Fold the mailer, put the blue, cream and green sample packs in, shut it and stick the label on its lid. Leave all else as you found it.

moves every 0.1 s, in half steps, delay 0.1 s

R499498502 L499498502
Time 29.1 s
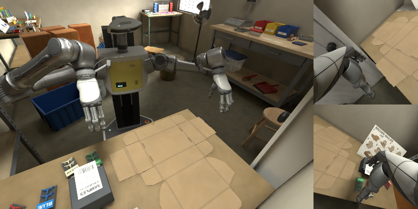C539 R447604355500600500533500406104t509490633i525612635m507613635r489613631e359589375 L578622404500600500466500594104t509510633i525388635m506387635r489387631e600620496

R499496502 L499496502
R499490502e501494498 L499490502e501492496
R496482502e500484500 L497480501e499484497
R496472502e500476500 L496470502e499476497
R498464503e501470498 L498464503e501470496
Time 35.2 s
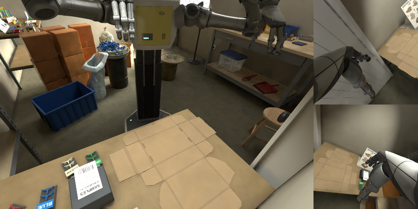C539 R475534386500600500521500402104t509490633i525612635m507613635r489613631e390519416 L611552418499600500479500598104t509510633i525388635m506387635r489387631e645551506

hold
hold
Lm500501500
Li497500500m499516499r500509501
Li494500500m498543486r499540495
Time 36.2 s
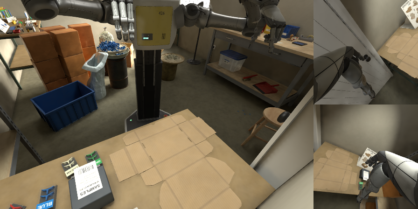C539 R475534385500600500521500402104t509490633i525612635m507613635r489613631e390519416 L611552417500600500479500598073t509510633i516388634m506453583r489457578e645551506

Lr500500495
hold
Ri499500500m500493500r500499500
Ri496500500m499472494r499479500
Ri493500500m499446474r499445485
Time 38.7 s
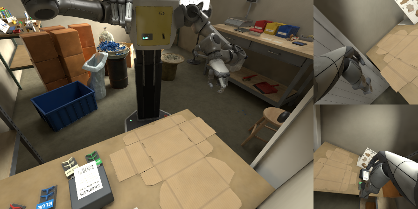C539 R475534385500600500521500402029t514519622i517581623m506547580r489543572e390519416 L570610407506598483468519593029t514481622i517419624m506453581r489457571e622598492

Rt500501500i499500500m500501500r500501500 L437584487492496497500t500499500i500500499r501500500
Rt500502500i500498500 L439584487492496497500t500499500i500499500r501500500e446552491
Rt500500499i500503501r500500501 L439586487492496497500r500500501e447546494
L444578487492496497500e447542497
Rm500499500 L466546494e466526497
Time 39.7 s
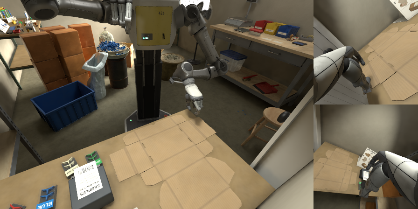C539 R475534385500600500521500402027t515521622i517581624m506547580r489544571e390519416 L550637402511596474463528589026t515479622i517419623m506453580r489457572e605614490

R499498504
L501496503
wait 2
L501498503
hold
R502498504
R507502507503500495500
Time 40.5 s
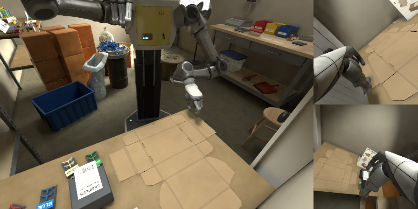C539 R474534386500600500521500402027t515521622i517581624m506547580r489544571e390519416 L550637402511596474464528589026t515479622i517419623m506453580r489457572e605614490

R519508515509498489500e502510497
R532516521514498483500e499512497
R542520530522498474500e501520496
R553522540530500465500e498526496
R564520549539502459500e496534495
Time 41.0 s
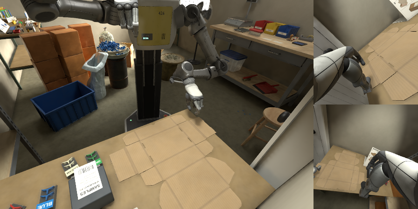C539 R483538391516598514523510403027t515521622i517581624m506547580r489544571e390523416 L550637402511596474463528589026t515479622i517419623m506453580r489457572e605613491

R571514559551506452500e499538494
R575500564562510445500e495542497
R574482563576516439500e491550499
R570464553590524439500e494554498
R565444536603532438500e496560499
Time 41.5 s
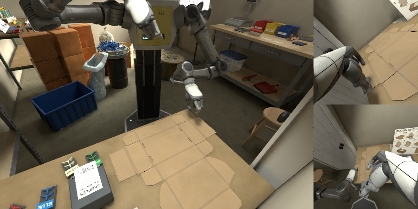C539 R505537408561558555528549417027t515520622i517581624m506547580r489544571e389533415 L550637402511596474464528589026t515479622i517419623m506453580r489457572e605614490

R553430506616538440500e494566501
R538426468630544444500e495570504
R521434421642548447500e493570507
R503458375653552449500e493574510
R484498339660554452500e490578515
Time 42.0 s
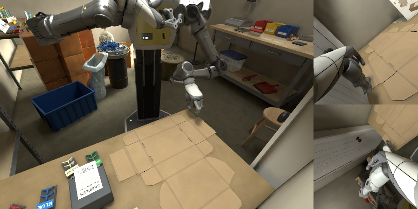C539 R517515398586456527547588493027t515520622i517581624m506547580r489544571e387549416 L550637402511596474464528589026t515479622i517419623m506453580r489457572e605614491

R466546318664556454500e495574516
R456594316663556459500
R455628339657554462500
R462640375646554464500
R473638410631552468500e524544499
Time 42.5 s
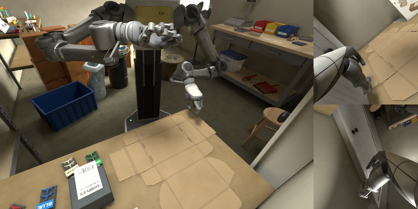C539 R506536347549475417587514547027t515520622i517581624m506547580r489544571e387565419 L550637402511596474464528589026t515479622i517419623m506453580r489457572e605614491

R482626443615548475500e536538493
R488616468605548483500e541530489
R486608481594548488500e545524486
R478604490586548492500e544522488
R464608496582550496500e542524491
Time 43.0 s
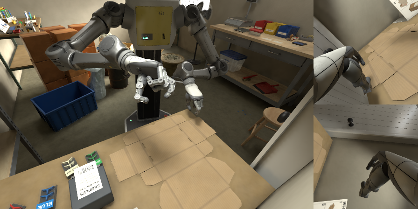C539 R499573333513558420595470493027t515520622i517581624m506547580r489544571e397573417 L550637402511596474464528589026t515479622i517419623m506453580r489457572e605614490

R453614503578550501500e537526495
R446616513574548503500e532528499
R444610523569546504500e527530503
R443602532563542506500e526530505
R450590536557536508500e523526505
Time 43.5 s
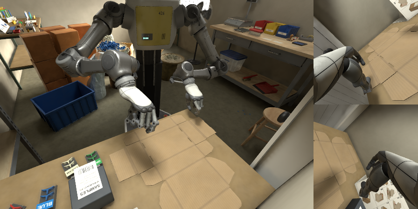C539 R485606338489597477579494439027t515520622i517581624m506547580r489544571e403581418 L550637402511596474464528589026t515479622i517419623m506453580r489457572e605614491

R458574539548532507500e519522503
R464556536539526506500e515518503
R473542530532518506500e515514503
R482528524523512505500
R491514513511508505500
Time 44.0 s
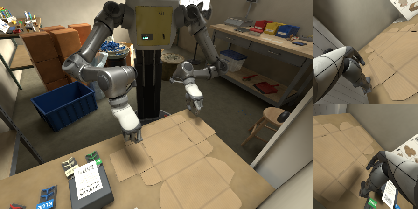C539 R475623349484597518562524425027t515520622i517581624m506547580r489544571e406586420 L550637402511596474464528589026t515479622i517419623m506453580r489457572e605614491

hold
R501498503
hold
hold
hold
Le471530522
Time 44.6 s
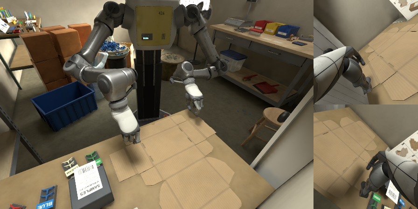C539 R474625350483596521559528424027t515520622i517581624m506547580r489544571e406586420 L550637402511596474464528589026t515479622i517419623m506453580r489457572e605614491

Le438562543
Le419568550
Le409564548
Le401558545
Le394550541
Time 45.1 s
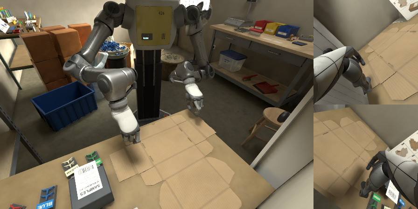C539 R474624350483596521559528424027t515520622i517581624m506547580r489544571e406586419 L550637402510596475464527589026t515479622i517419623m506453580r489457572e583630503

L499500502498500499500e389540537
Le383532533
L501500503e385522525
Le427510512
hold
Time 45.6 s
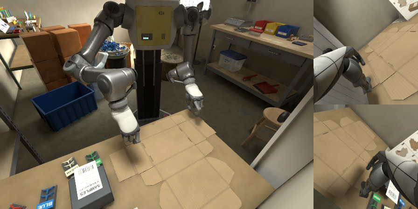C539 R474624350483596521559528424027t515520622i517581624m506547580r489544571e406586419 L550637402510596475464527589026t515479622i517419623m506453580r489457572e556638512

hold
R510524466 L501544506e541500515
R518550428501500498500 L498586506e577496524
R524562415 L502584504e570492517
R523564417 L503560502e537494512
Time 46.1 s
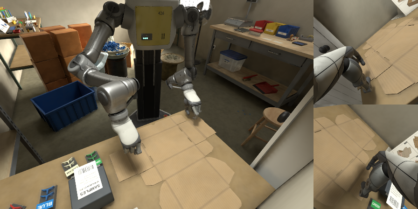C539 R477634337483596523560529425027t515520622i517581624m506547580r489544571e418584415 L550650403511596474464528589026t515479622i517419623m506453580r489457572e567637515

R516570432 L501532503e513498506
R511576450
R505570474
R502556497 L503504499t500503501
R500532529496504499500 L507504490500504500500
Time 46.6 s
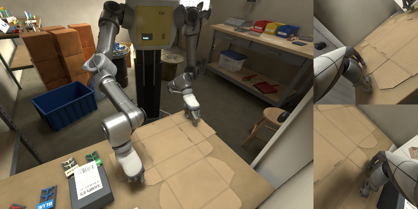C539 R480652326483596523560528425027t515520622i517581624m506547580r489544571e439582412 L550654403510596474464528589025t515478622i517419623m506453580r489457572e569637516

R497510555497510501500 L512504482500510500500
R492502557497512501500 L516504487500512500500t500502501
R494502546500512500500 L521504497498512499500
R494502542502512501500i499500500 L526504505498512499500
R494502542502512501500 L524504506498512499500
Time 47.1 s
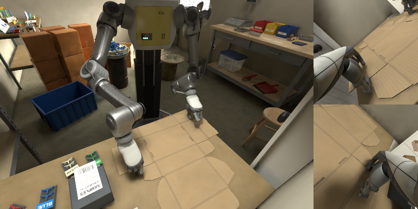C539 R479653338486596522552526418027t515520622i517581623m506547580r489544571e423594420 L554654400508596474473527592027t515480622i517419623m506453580r489457572e576635516

R493502541503512499500 L523504505498514499500
R493502541503512499500 L523504505500514500500t500501502
R493502541503512502500 L522504507500512500500
R494502539503512502500 L520504506497512501500
R495502540502512501500 L521504504497512501500
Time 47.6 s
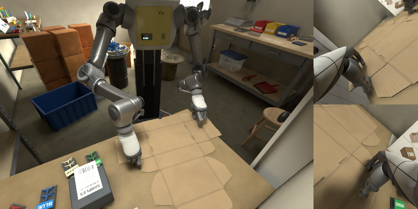C539 R477653348489596524542527413027t515521622i517581623m506547580r489544571e415600426 L559654401505596473484527595026t515478622i517419623m506453580r489457572e586632519

R496504543502512501500i500500501 L521504504500512500500t499503501
R496504543503512499500e481514518 L521504504500514500500
R496502543503512499500 L519504503498514499500t499504501
R496504543503512502500 L519504503498512499500
R496504543503512502500 L518504505498512499500t499504501
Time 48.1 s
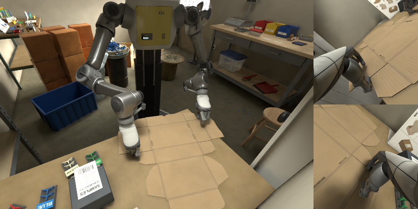C539 R476653359492596525531526409027t515521622i517581623m506547580r489544571e410605432 L564654402502596473495527596026t515478622i517419623m506453580r489457572e595628520

R499504542502512501500 L518504502499512502500
R498504539502512501500 L517504504499512502500t499504501
R500502526 L511502502498508499500t499504501
R498502513 L502498501t500501500
Lt501498499
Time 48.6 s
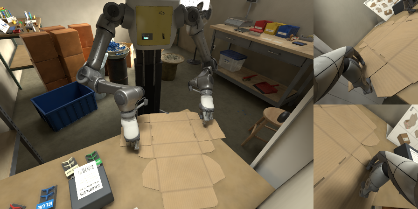C539 R476653366494597525524526407027t515521622i516581624m506547580r489544571e407608436 L567654402500596472502528596030t514483623i517419623m506453580r489457572e601624521

hold
Ri500499500 Lt501497499
Lt501497499
L497498501
hold
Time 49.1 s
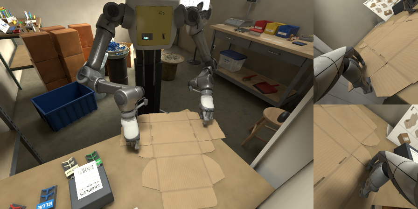C539 R476653366494596526524527407027t515521622i517581623m506547580r489544571e407608436 L567654402500596472503528596028t515480622i517419623m506453580r489457572e601624522

Lt501497500
L497500501
hold
R499502502 L497498501
R497500501 L498496503
R489494488i500500501 L507488514
R481482478 L518478524500502500500e532482514
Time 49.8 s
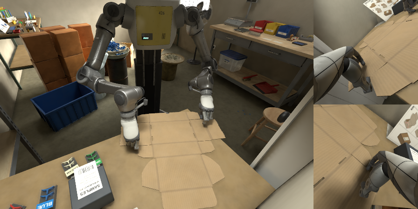C539 R475653365494596526524527407027t515521622i517580624m506547580r489544571e407608436 L568653403500596472503528596025t515478622i517419623m506453580r489457572e602624523

R494456487498490499500i500501500 L516460508500510500500t500500501
R512438503497480498500t500499500i500502499 L505448484500522500500t500501500
R526450512495472497500t499495503i500505502 L499462466499530502500t500502500
R533474515494466494500t498493506i499508507 L498486456499536502500
R537484517494464494500t498490509i500509509 L500494452499538502500
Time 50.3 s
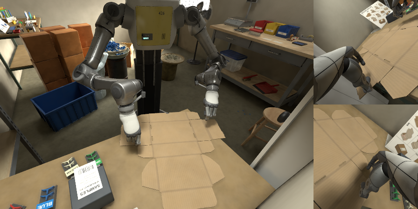C539 R479642365491597521543523413034t514516625i516586627m506547580r489544571e405604432 L569645398494596472523528593026t515479622i517419623m506453580r489457572e616612515

R536484519494464494500i500506506 L499494454499538502500
R536484519493464493500t498493504 L499494454499540502500
R534484517493464493500t500499501 L499496454499540502500
R534484517494464494500 L500496452501538503500
R534484517494464494500 L499494451501538503500
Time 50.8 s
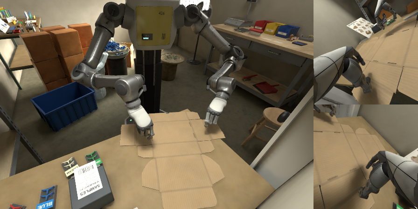C539 R489638369490599511572515432044t512509632i516592633m506547580r489544571e405601430 L568645385483596476555529578027t515479622i517419623m506453580r489457572e629589494

R532484516496466492500 L502492453499536502500e510394401
R531484515496466492500 L505492456497534501500e486442419
R531484518493466493500 L500494452500536500500e461496429
R533484519493466493500 L495496449500538500500e441524426
R534486517494464494500 L497508436499532502500e423532414
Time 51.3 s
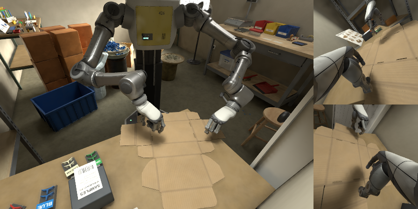C539 R499635373493600502591507459044t512509631i516592633m506547580r489544571e406599428 L568645372476595482578530555027t515479622i517419623m506453580r489457572e623578473

R534486517494464494500 L500524423499524502500e401528399
R532486516494464494500 L499522447500514500500
R532490516494464494500 L498508482
R533508519494466494500
R530532520494470494500
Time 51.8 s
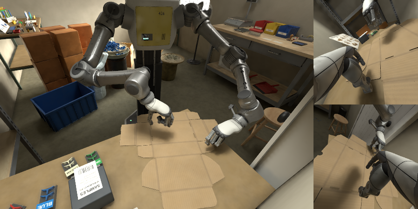C539 R509634376499600495600501492044t512509631i516592633m506547580r489544571e410596424 L568649361472595485584531545027t515479622i517419623m506453580r489457572e609582460

R519560510496480495500
R507584504
R499578502
R499556502
R498530503
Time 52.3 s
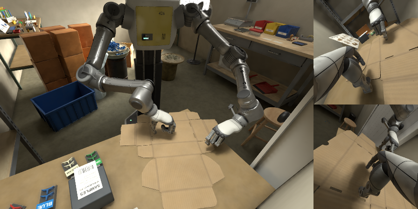C539 R511652377501600494600499501044t512509631i516592633m506547580r489544571e414602428 L568649361473595485584531545027t515479622i517419623m506453580r489457572e609582460

hold
hold
hold
R498506503 L501518503
L501536503502498501500
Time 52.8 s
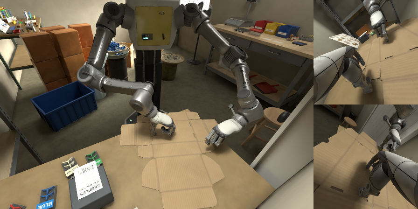C539 R511652377501600493600499501043t512510631i516592633m506547580r489544571e414602428 L569650361473595485584531545027t515479622i517419623m506453580r489457572e609583460

L487528501
L475506498
L478504500
L490500501t500500501
Ri500501500 L492490502
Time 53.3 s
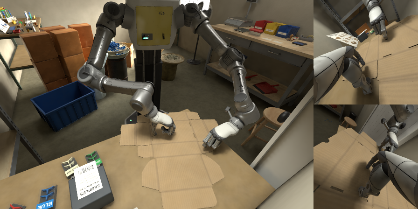C539 R512652377501600493600499501043t512509631i516592633m506547580r489544571e414602428 L566653360473595486583530546029t515481621i517419623m506453580r489457572e606585459

L492476502t500498501
L489462502t501497501
L484456502t501495500
Rt500501501 L477456499t501494500e509476494
L471458497t501493499
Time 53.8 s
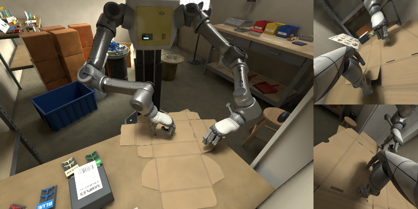C539 R512652377501600493600500501044t512509632i516592633m506547580r489544571e414602428 L563645360473595485583531546029t514482623i517419623m506453580r489457572e610580460

L464464496
Rt500501500 L462468496t500500499
L454474496t500502499
L448482495t500502500
L444494494
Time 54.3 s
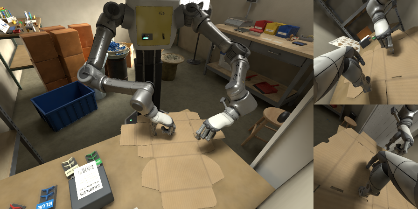C539 R511652377500600493600500501043t512510632i516593633m506547580r489544571e414602428 L552638359473595485583531546026t515479622i517419623m506453580r489457572e610577458

L444506494
Ri500499500 L449522493
L457534496e466516483
Rt500500499 L461540498
L463540498
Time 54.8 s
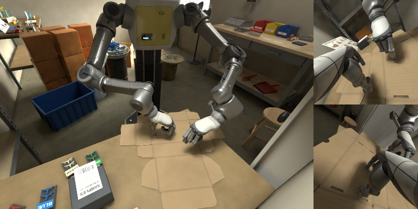C539 R511652377500600493600500501043t512510632i516592633m506547580r489544571e414602428 L539644357472595486583531546026t515479622i517419623m506453580r489457572e602581454

L469546499
L481540500
L512492503
L542440509
Rt500500501 L562418512e555454515
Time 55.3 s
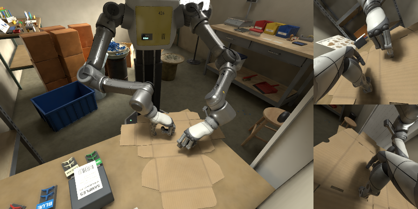C539 R511652377501600493600499501043t512510631i516592633m506547580r489544571e414602428 L539646357473595485583531546026t515479622i517419623m506453580r489457572e602582454

L567424515e553454518
L562442536
L553462561
L539482583
L528494595
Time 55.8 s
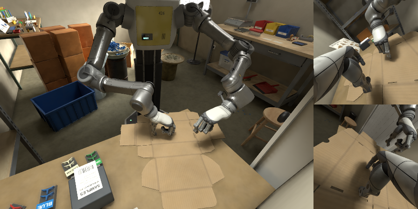C539 R511652377500600493600500501043t512510632i516592633m506547580r489544571e414602428 L555633369473595485583531546026t515479622i517419623m506453580r489457572e620574467

L522502601e559484574
L520502601
Ri500501500 L520502601
L521506600
L517522595
